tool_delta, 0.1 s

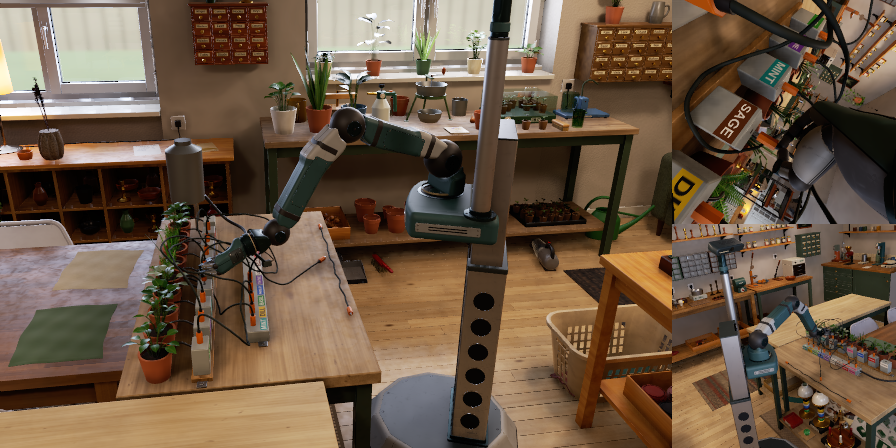R -375 774 1501, -91 33 26, -27 4 -96, 0, tips 15 36 106, 19 51 108, 6 45 62. Base. Camera 909, 0 39 92, 100 -1 0

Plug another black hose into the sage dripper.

R503500501500501500500t503509497i502492494m500500500 B500500500
